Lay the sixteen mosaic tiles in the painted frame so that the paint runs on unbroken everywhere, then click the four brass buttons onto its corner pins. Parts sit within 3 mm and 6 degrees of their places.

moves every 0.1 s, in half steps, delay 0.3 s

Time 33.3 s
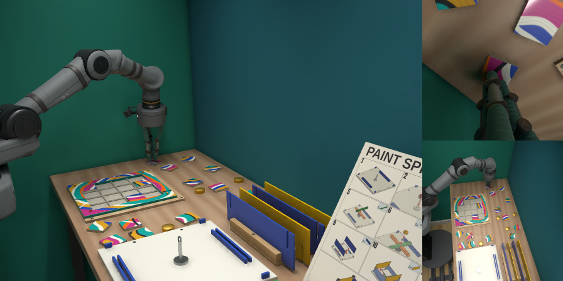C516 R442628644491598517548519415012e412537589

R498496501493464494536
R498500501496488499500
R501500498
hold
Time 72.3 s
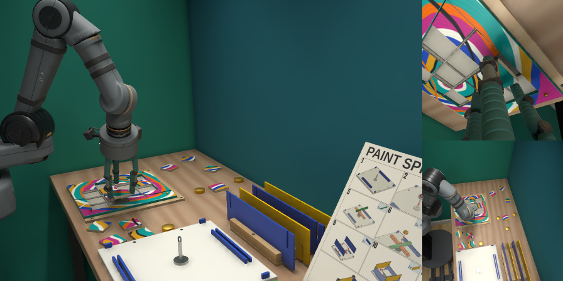C516 R430622551483592535540539417056e413503526

hold
R502504501499498502500
R502508501
R502510501
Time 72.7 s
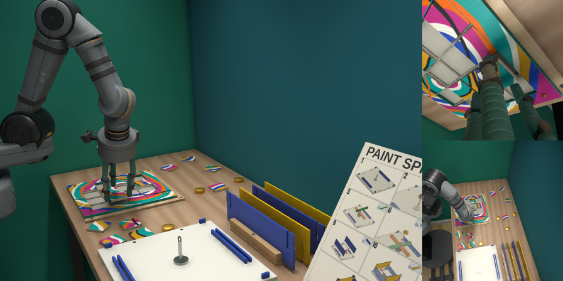C516 R429623551483592535541539418056e413504526

R500508500
R500506500
R500504500
hold
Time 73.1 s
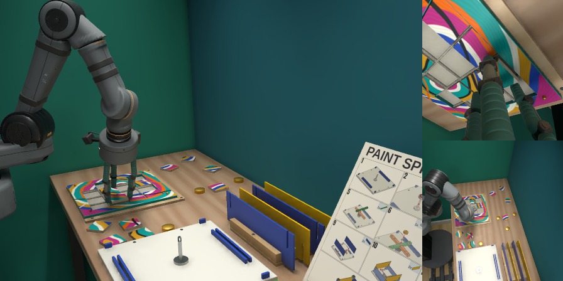C516 R430625551481592534542539418056e415504526

R500500500500500500512
hold
hold
hold
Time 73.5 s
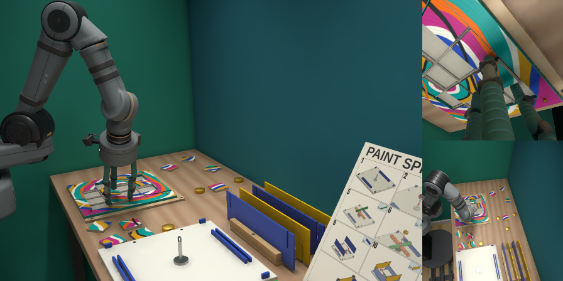C516 R429626551481592534542539418056e416505526

hold
hold
R500494500
R501486498
